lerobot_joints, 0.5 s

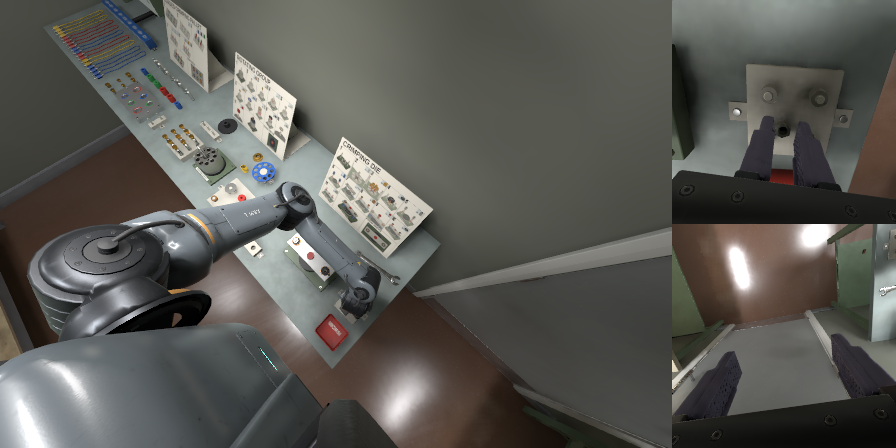R joints 4 137 -4 108 -74 44 112, 355 -504 611, 0 0 -100, 0 100 0, 94. L joints 49 12 -107 88 -61 -39 -25, 258 17 43, 0 0 -100, -12 -99 0, 23. Torso joints 683. Base. Head 45 69. Camera 200 39 930, 26 26 -93, 71 -71 0
{"right_j1.pos": 4.0, "right_j2.pos": 136.5, "right_j3.pos": -3.8, "right_j4.pos": 108.3, "right_j5.pos": -73.5, "right_j6.pos": 44.0, "right_j7.pos": 111.7, "right_grip.pos": 100, "left_j1.pos": 48.6, "left_j2.pos": 12.2, "left_j3.pos": -106.8, "left_j4.pos": 88.4, "left_j5.pos": -61.5, "left_j6.pos": -39.5, "left_j7.pos": -24.6, "left_grip.pos": 25, "t1.pos": 683.0, "forward.pos": 0.0, "left.pos": 0.0, "turn_left.pos": 0.0, "pan.pos": 44.9, "tilt.pos": 68.8}

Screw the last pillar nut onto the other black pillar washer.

{"right_j1.pos": 4.0, "right_j2.pos": 136.5, "right_j3.pos": -3.8, "right_j4.pos": 108.3, "right_j5.pos": -73.5, "right_j6.pos": 44.0, "right_j7.pos": 111.7, "right_grip.pos": 100, "left_j1.pos": 47.3, "left_j2.pos": 11.4, "left_j3.pos": -108.1, "left_j4.pos": 84.7, "left_j5.pos": -57.6, "left_j6.pos": -38.9, "left_j7.pos": -28.2, "left_grip.pos": 13, "t1.pos": 683.0, "forward.pos": -0.1, "left.pos": 0.0, "turn_left.pos": 0.0, "pan.pos": 44.8, "tilt.pos": 68.8}
